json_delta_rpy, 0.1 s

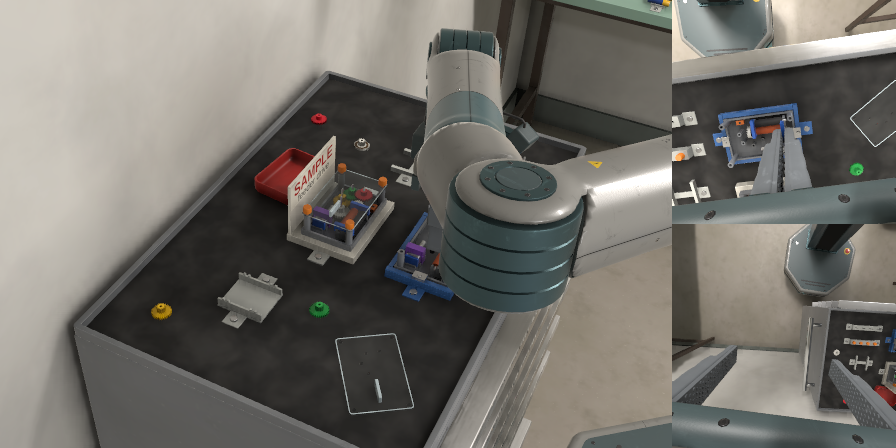R 470 -223 417, 0 0 -100, 0 100 0, 128. L 453 329 73, 0 0 -100, -10 100 0, 4. Base. Camera 121 1153 858, 38 -65 -66, -85 -53 3

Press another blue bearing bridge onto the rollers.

{"right": {"position": {"x": 0.3, "y": -0.4, "z": -0.2}}, "left": {"position": {"x": -0.1, "y": -0.4, "z": -3.2}, "rotation": {"roll": -0.1, "pitch": 0.1, "yaw": -0.3}, "grip": 0.00}}
